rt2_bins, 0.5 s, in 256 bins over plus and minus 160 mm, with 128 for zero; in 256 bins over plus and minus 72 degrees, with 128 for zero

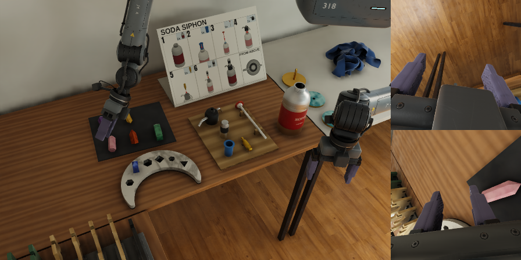R 306 -735 878, 54 -38 -75, -81 1 -59, 44. L 448 -44 940, 12 -3 -99, -1 -100 3, 94. Base. Camera 1109 -351 1781, -69 -7 -72, -10 99 0

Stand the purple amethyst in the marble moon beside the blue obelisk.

0 68 97 124 175 144 100 127 128 128 128 128 128 128 0 128 128 128
